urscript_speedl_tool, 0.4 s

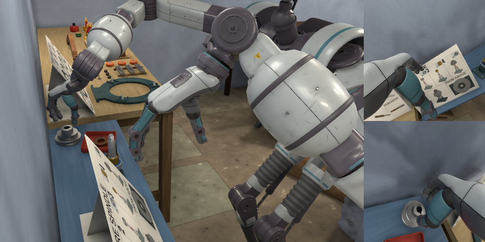R -415 606 1091, 1 100 1, -92 0 40, 55, tips 21 20 153, 34 95 154, 9 96 155. L -10 370 576, 0 100 0, 92 0 39, 119, tips 22 14 152, 30 -130 154, 6 -130 154. Base. Camera 703, 2 48 88, 100 -4 0

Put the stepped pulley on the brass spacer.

speedl(in_tool([0.003, 0.002, 0.071, 0.00, 0.00, 0.00]), a=5) # right
rq_move(137) # right
set_thumb([0.000, 0.004, 0.000]) # right
set_index([0.000, -0.003, 0.000]) # right
set_middle([0.000, -0.003, 0.000]) # right
speedl(in_tool([0.000, 0.000, 0.000, 0.00, 0.00, 0.00]), a=5) # left
rq_move(0) # left
set_thumb([0.000, 0.000, 0.000]) # left
set_index([0.000, 0.000, 0.000]) # left
set_middle([0.000, 0.000, 0.000]) # left
set_base([0.000, 0.000, 0.000])
